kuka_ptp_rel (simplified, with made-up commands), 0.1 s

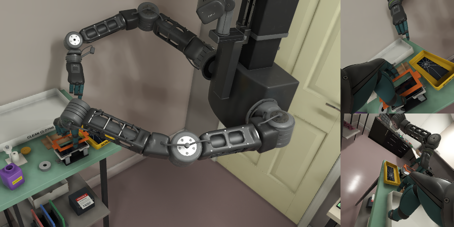R joints -56 128 44 76 152 -64 -87, 593 -332 94, 12 -1 -99, 8 100 0, 39, tips 15 10 124, 15 84 126, 6 44 74, -10 40 66. L joints 81 -2 -60 42 81 -72 -35, 669 -85 77, 0 0 -100, -31 95 0, 54, tips 15 -11 124, 24 -79 126, 6 -79 125, -10 -43 56. Torso joints 514. Base. Camera 743 818 907, -36 -70 -62, -91 39 9

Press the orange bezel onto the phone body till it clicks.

R: GRIP(38.8)
L: PTP_REL {A1 -0.40, A2 -0.02, A3 -0.01, A4 -0.23, A5 -0.12, A6 0.32, A7 -0.39}
L: GRIP(38.9)
